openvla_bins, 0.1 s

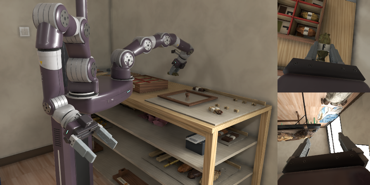R -110 173 744, 74 60 -30, 50 -19 85, 94. L 255 -149 1834, -38 67 64, 78 -14 61, 39. Base. Camera 1277, 1 -97 -25

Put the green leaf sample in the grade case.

128 128 128 128 128 128 255 121 128 126 128 140 131 84 128 128 128
